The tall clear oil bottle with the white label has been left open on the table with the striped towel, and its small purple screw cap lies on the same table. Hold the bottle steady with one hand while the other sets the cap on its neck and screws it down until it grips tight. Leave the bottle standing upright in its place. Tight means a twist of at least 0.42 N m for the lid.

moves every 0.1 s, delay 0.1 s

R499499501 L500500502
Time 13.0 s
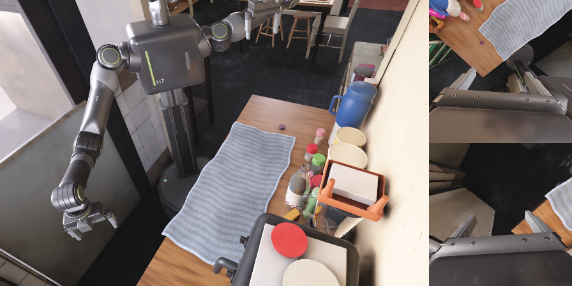C544 R385696353500600500594500533110e368658422 L540598504500600500406500466110e575577559

L499500502
L497502502500499502500e502501496
L494504501501498504500
L491506499502497507500
L486508497504496511500
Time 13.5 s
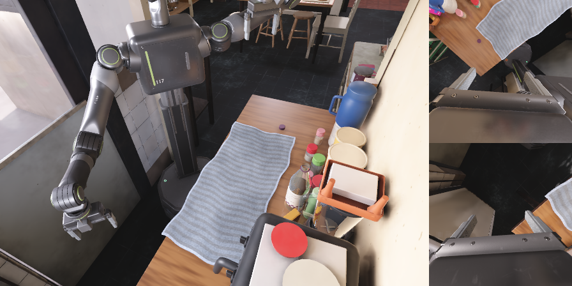C544 R385696353500600500594500533110e368658422 L538599504496600501407497464110e575577558

L482509497505495514500e505506493
L478509497506492516500
L475509496508490519500
L472507496510488522500
L470504495512485525500
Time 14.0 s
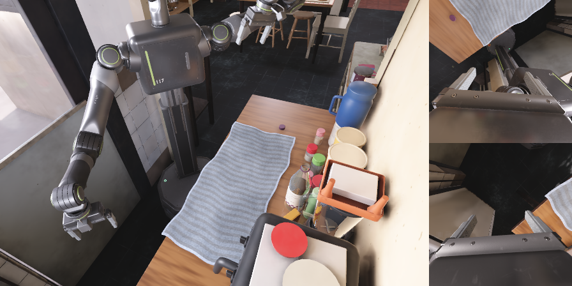C544 R385696353500600500594500533110e368658422 L527604501465593510418474449110e578580555

Re502500499 L469501494515483526500e507516492
L469497491519481528500e508518492
L471493488523478530500
L475490485527477531500
L481486480531475531500
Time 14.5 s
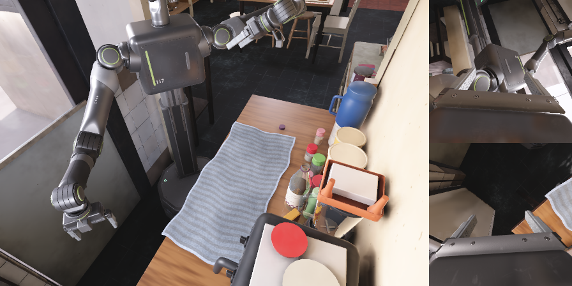C544 R385696353500600500594500533110e368658422 L510603494418556516461467414110e580587553

L489485473535474533500
L498487467539473533500
L509492463542474534500
L520500459545474535500
L530511457548475537500
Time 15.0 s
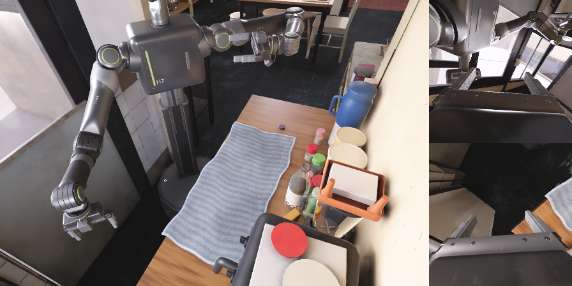C544 R385696353500600500594500533110e368658422 L509597476401492485512531406110e582602555

L539524459549476538500
L546539464550477539500
L549554472550478540500
L550567482550478541500
L551581493550477542500
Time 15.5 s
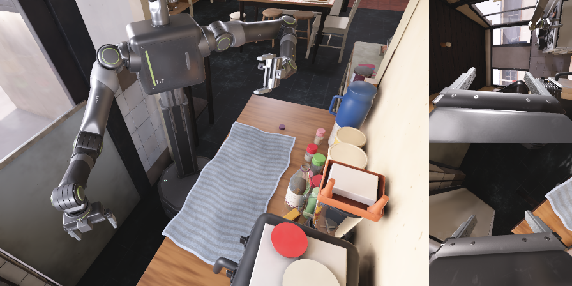C544 R385696353500600500594500533110e368658422 L534618456440473425485596477110e578616566

L551594506551475541500
L551600519549474538500
L547597530544474532500
L543589538540474526500
L538580545536474523500
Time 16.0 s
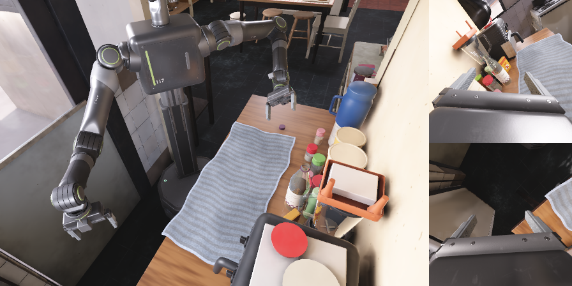C544 R385696353500600500594500533110e368658422 L561670464487528405421555527110e569621581

L532571551532474520500
L526563556530475518500
L521554558527476516500
L515545557524477513500
L510537554521479511500
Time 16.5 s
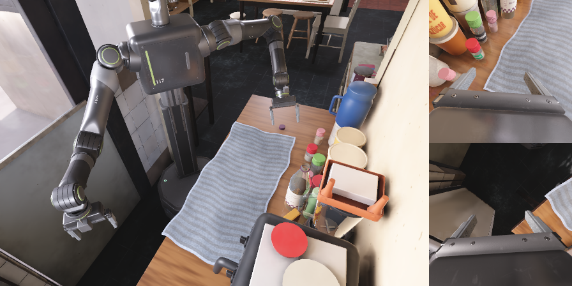C544 R385696353500600500594500533110e368658422 L577706493508575434401511501110e564622588

L507529550518482509500
L504522544516484508500
L502517536513487506500
L500512527509490504500
L499507520506493502500
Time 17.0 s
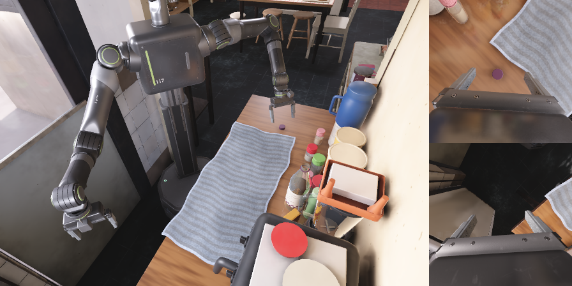C544 R385696353500600500594500533110e368658422 L580720517511592463404500471110e561622592

L499503511504496501500
L499500504
hold
hold
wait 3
L499498501
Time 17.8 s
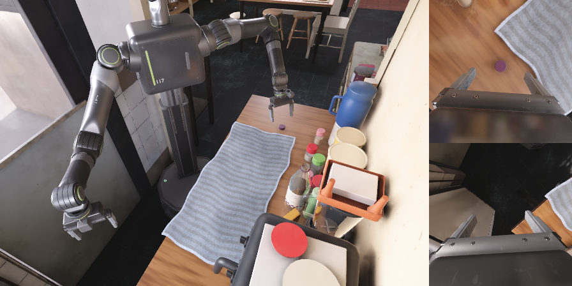C544 R385696353500600500594500533110e368658422 L580722521512594468406500466110e560622593

R499500501
hold
hold
L499500500500500500492
L500508498
L501517495
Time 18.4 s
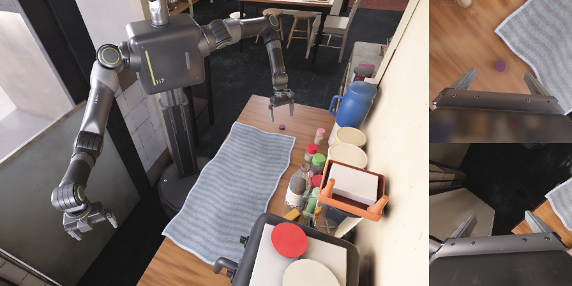C544 R385696353500600500594500533110e368658422 L580722521512594468406500466110e560622593

L501524493500500500492
L501526492500500500492
L501519494500500500492
L500511497500500500492
L499505499500500500492
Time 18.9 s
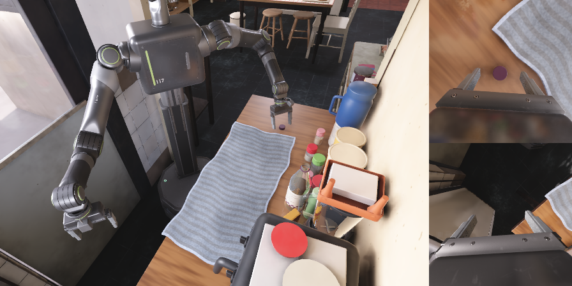C544 R385696353500600500594500533110e368658422 L581733517511594468406500467090e552642592

L499501500500500500492
L500499501500500500492
L500498501500500500492
L499499500500500500492
L499499500500500500492
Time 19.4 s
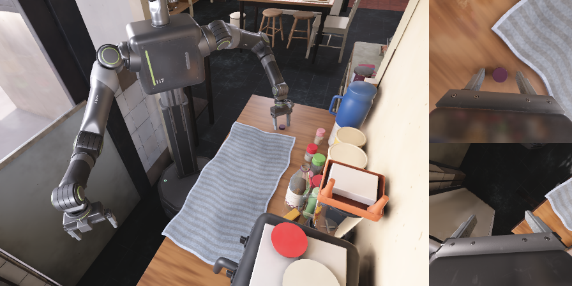C544 R385696353500600500594500533110e368658422 L581735517511594468406500467070e551643592

L499499501499500500492
L499499501500500500492
L499499501500500500492
L499499500500500499492
L500499501500500499492
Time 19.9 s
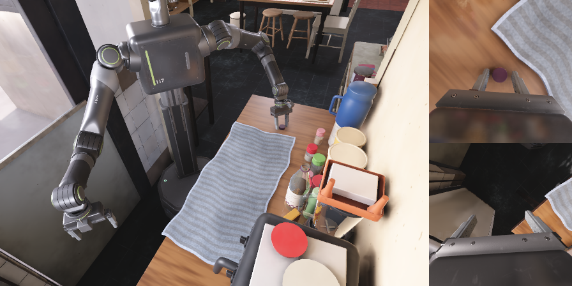C544 R385696353500600500594500533110e368658422 L581735517511594468406499467050e551643592

L499499501500500500492
L499499501500500500492
L499500500500500500492
L500500500500500500492
hold
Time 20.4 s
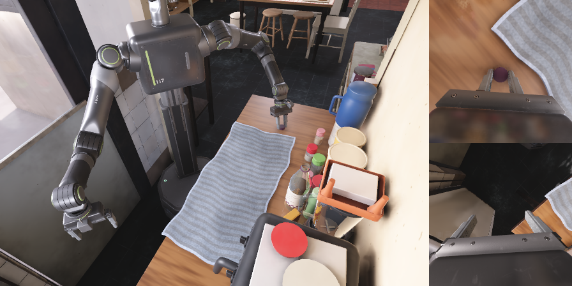C544 R385696353500600500594500533110e368658422 L581734517511594468406500467033e551643592

hold
L499500501500500500492
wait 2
R499499501500498500460 L498493499500501500500
R499499501500494500460 L496485496500503500500
R499499501500490500460 L490478488500507500500
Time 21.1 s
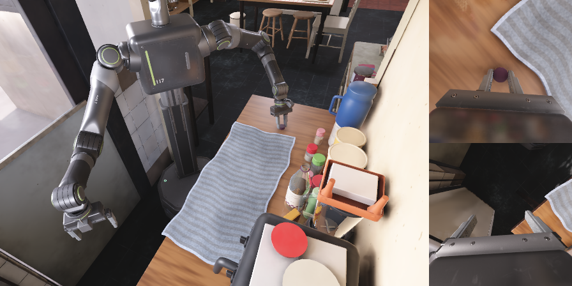C544 R385696353500600500593500536110e368658422 L580733516511594468405500468033e552642592

R499500501500486500500 L484476480500509500500
R499500501500483500465 L478482470500510500500
R499500501500482500500 L473490461499511500500
R499499501500482499500 L471495457499512500500
R499499501500482499500 L469498455500512500500
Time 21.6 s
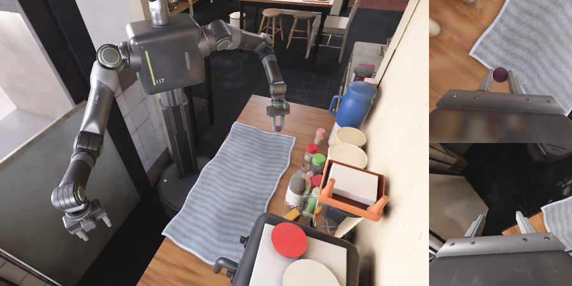C544 R385696353500600500579500561070e368658422 L570724501505594466401500486033e555644588

R499499501500482500500 L469499455500512500500
R499500501500482500500 L469499456500511500500
R500500501500482500500 L468498457500511500500
R499499501500482500500 L468498457500511500500
R499499501499482500500 L468499457500512500500
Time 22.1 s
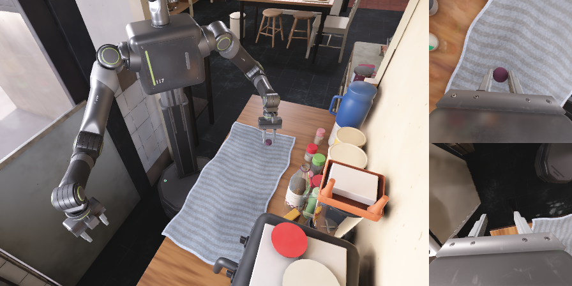C544 R385696353500600501553500585060e368658422 L553724476498594466400500508033e543673569

R499499501499482500500 L468499458500511500500
R499499501500482500500 L468499458500511500500
R500499501500483500500 L468499458500511500500
R500499501500483500500 L467499459500511500500
R500499502500482500500 L467499459499511500500
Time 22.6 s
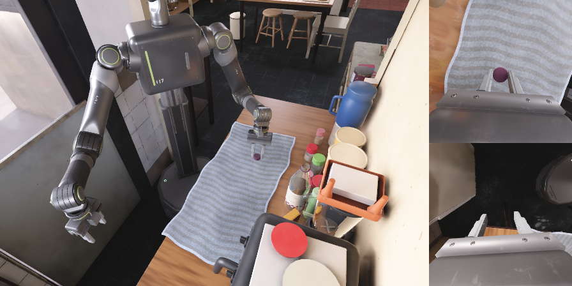C544 R385696353500600500521500598060e368658422 L535723452490594468404500529033e525690541

R500499502500482500500 L467498459499511500500
R500499502500482500500 L467498460500511500500
R500499501500482500500 L467499460500512500500
R500499501500482500500 L467499460500512500500
R501499502500482500500 L466499460499511500500
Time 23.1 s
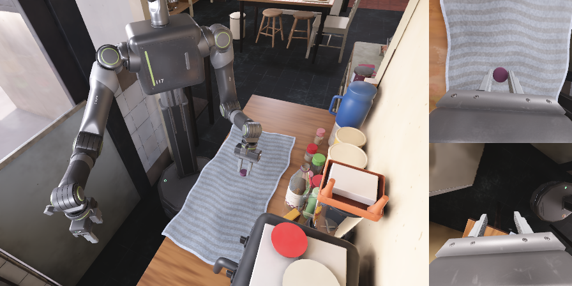C544 R385696353500600500486500599060e368658422 L517723428483594471413500550033e508693515

R501498502500482500500 L465499461499511500500
R501498502500482500500 L465498462500511500500
R500498501500482500500 L466498462500511500500
R500499501500482500500 L466498462499511500500
R501499502499482500500 L465498462499511500500
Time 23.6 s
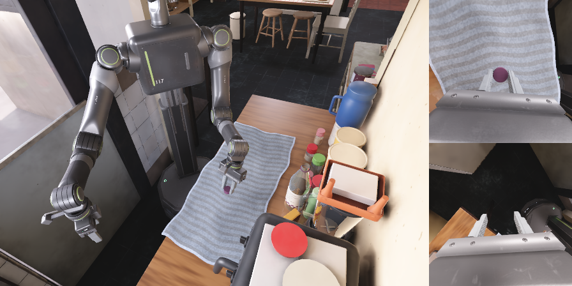C544 R384696353500600501453499588060e368658422 L497723406477594475426500567033e496686493

R501499502499482500500 L464499463500511501500
R501499502500482500500 L465500464500511501500
R501498502500482500500 L469507467499510500500
R501498502500483500500 L474514471499509500500
R500499502500484500500 L483518481499507500500
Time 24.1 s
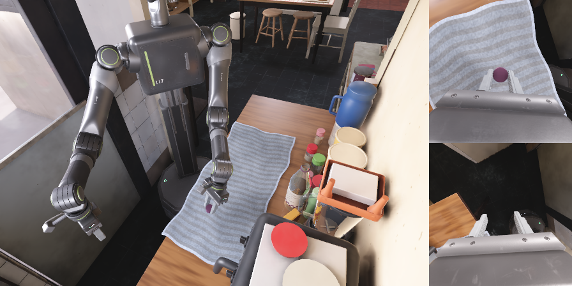C544 R385696353500600500426500567060e368658422 L478726386472594481442499581033e492672472

R500499502500485500500 L492518490499504500500
R500498502500488500500 L497514497499502501500
R501498502500493500500 L501507501
R501498502500497500500
L501499502500500500527
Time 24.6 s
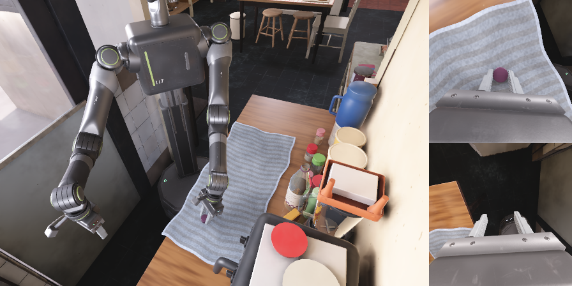C544 R385696353500600500413500549060e367658422 L474733381471594482447500585033e493662462

hold
hold
hold
L501498503
hold
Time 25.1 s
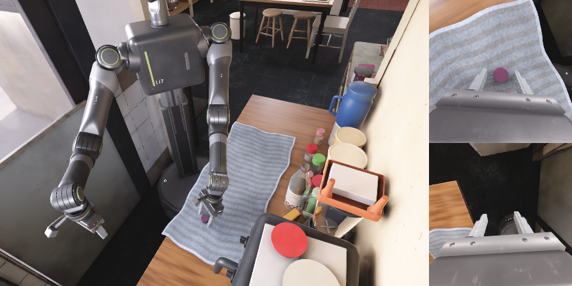C544 R385696353500600500413500549060e368658422 L474733380471594482447500585060e493662461

hold
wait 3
R501498503 L501498505
hold
L501498504
hold
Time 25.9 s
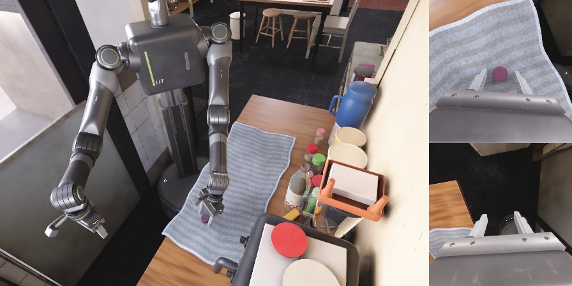C544 R385696353500600500413500549060e367658423 L474733381471594482447499585060e493663463

R500499502
hold
R505500503500499500500 L501493503
R512501505500497500500 L502486503500500500540
R524504509500494500500 L505479505498498500500
R536508513500492500500 L511473507496495501500
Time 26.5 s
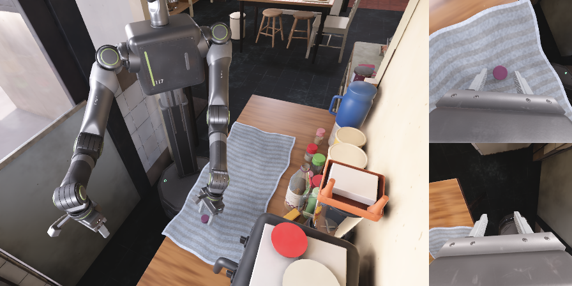C544 R387696354500600500412500547060e369659423 L475731381471594482447500585060e493664464

R544510516500490500500 L519475510494492502500
R548510516500489500500 L526481511492488503500
R549511516499488500500 L529487513490486503500
R548511516499488500500 L530489513489485503500
R548511516500489500500 L531490513489485503500
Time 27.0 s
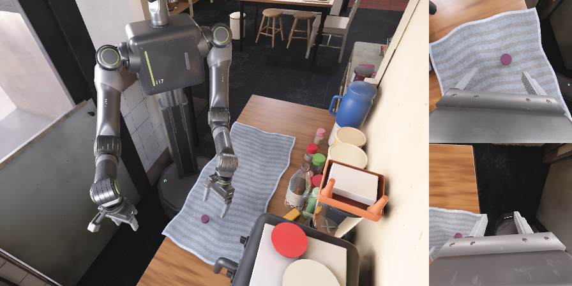C544 R410702361500600500404500530060e384667427 L486719386472590465433508573100e493677478

R548511516500489500500 L532490513489485503500
R549511516500488500500 L532490513489485503500
R549512516500488500500 L533490514489485503500
R548511516500489500500 L532489514489485504500
R548511516500489500500 L532489513489484504500
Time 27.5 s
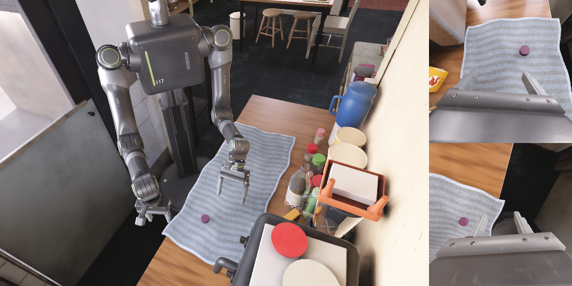C544 R437709369500600500400500507060e405671433 L503714393481578441414516548100e497687495

R548511516500488500500 L532489513489485503500
R547512516500488500500 L532489514489485503500
R545511515499489499500 L533489514489485503500
R543509514499490499500 L532489514489485503500
R533507511500492500500 L532489514489485503500
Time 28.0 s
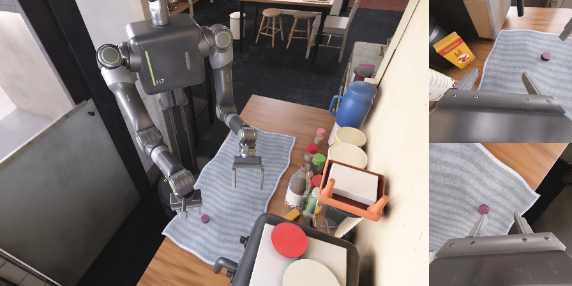C544 R463716378500600500401500485060e423668439 L522708400497563422403517518100e503693511

R521505508500495500500 L532489514489484503500
R510502505500497499500 L532489515489484502500
R502500502 L532489515489485502500
L532488515489485503500
L532488516490485503500
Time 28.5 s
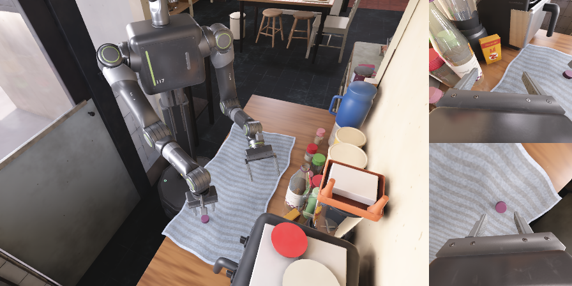C544 R475718381500600500403500476060e430664440 L540703408518546413402512486100e508694524

L531489516490485503500
L530490515490486503500
L523492512492489502500
L514494508494492501500
L507496504
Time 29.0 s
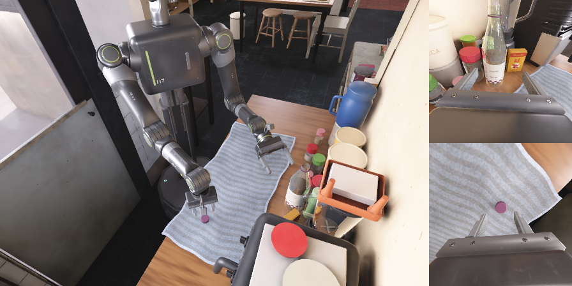C544 R475718381500600500403500476060e430664439 L556697416538532413408501460100e513694532

hold
hold
hold
hold
hold
R497499501 L498500499500499500500
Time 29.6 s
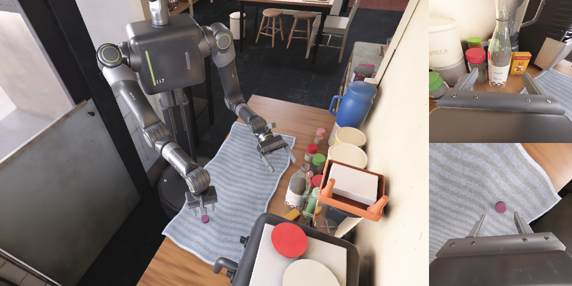C544 R474718381500600500403500476060e430664439 L559697416541530414410500457100e514694533

L497500499
hold
hold
hold
R499509501 L504500493
R499521501 L509500482
